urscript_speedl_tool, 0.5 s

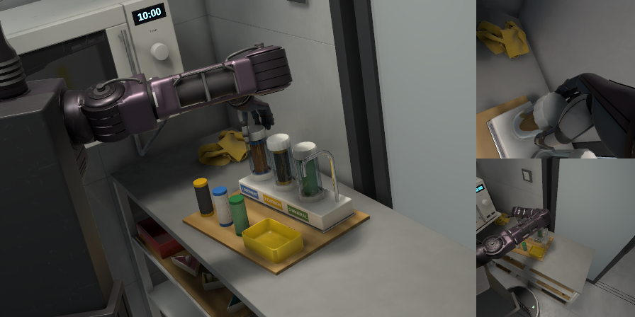R -83 663 1613, 0 100 -1, 43 1 90, 63, tips 13 1 104, 18 77 105, 3 77 105, -11 77 102, -24 79 90. Base. Camera 845, -8 41 91, 98 18 0

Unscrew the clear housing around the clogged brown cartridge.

speedl(in_tool([0.002, 0.003, -0.001, -0.01, 0.00, 0.95]), a=5)
rq_move(55)
set_thumb([0.000, 0.000, 0.000])
set_index([0.000, 0.000, 0.000])
set_middle([0.000, 0.000, 0.000])
set_ring([0.000, 0.000, 0.000])
set_little([0.000, 0.000, 0.000])
set_base([0.000, 0.000, 0.000])
